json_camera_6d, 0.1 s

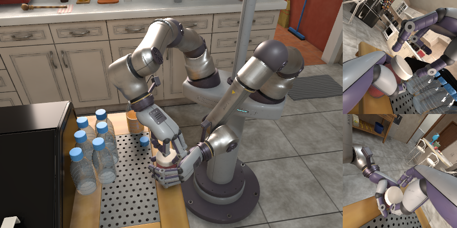R -14 105 745, 1 78 63, 76 41 -51, 63, tips 16 12 137, 26 91 138, 6 91 138, -11 31 88. L -54 154 791, -99 3 17, 11 -65 75, 17, tips 16 -31 135, 24 -67 136, 5 -63 134, -14 -71 132. Camera 1491, -1 -78 -62
{"right": {"position": [-0.014, 0.105, 0.745], "rotation": [0.655, -0.477, 0.586, 0.755, 0.409, -0.512], "gripper": 0.063, "thumb": [0.016, 0.012, 0.137], "index": [0.026, 0.091, 0.138], "middle": [0.006, 0.091, 0.138], "ring": [-0.011, 0.031, 0.088]}, "left": {"position": [-0.054, 0.154, 0.791], "rotation": [-0.128, -0.757, -0.641, 0.108, -0.653, 0.750], "gripper": 0.017, "thumb": [0.016, -0.031, 0.135], "index": [0.024, -0.067, 0.136], "middle": [0.005, -0.063, 0.134], "ring": [-0.014, -0.071, 0.132]}}

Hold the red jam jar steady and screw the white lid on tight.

{"right": {"position": [-0.015, 0.106, 0.747], "rotation": [0.560, -0.528, 0.639, 0.829, 0.352, -0.435], "gripper": 0.063, "thumb": [0.016, 0.012, 0.137], "index": [0.026, 0.091, 0.138], "middle": [0.005, 0.091, 0.138], "ring": [-0.011, 0.031, 0.088]}, "left": {"position": [-0.053, 0.157, 0.793], "rotation": [-0.131, -0.752, -0.646, 0.109, -0.659, 0.744], "gripper": 0.002, "thumb": [0.017, -0.053, 0.129], "index": [0.024, -0.056, 0.133], "middle": [0.005, -0.057, 0.130], "ring": [-0.015, -0.067, 0.130]}}
